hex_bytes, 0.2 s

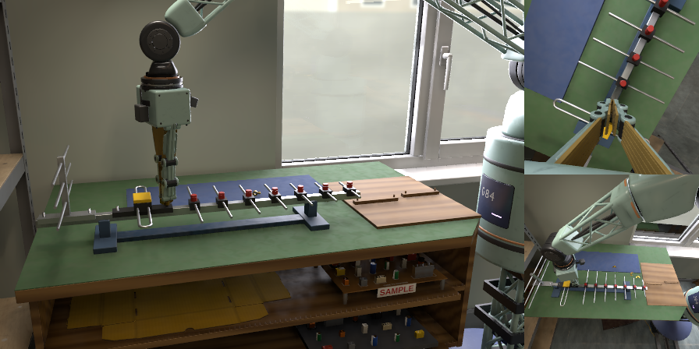R -219 382 1118, 0 100 0, 55 1 -84, 3. Base. Camera 1293, 0 29 96, 100 0 0

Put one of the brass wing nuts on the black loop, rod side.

7FC80280180D7FEA0FFFF800800800
